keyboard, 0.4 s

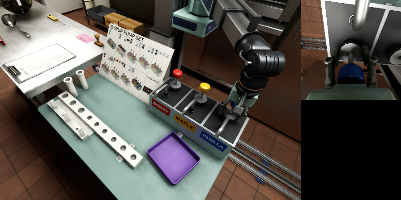R 311 481 361, 0 100 0, -85 0 52, 51. Base. Camera 634, 1 75 66, 100 -2 0

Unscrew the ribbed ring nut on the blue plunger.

> f1 q7 x11
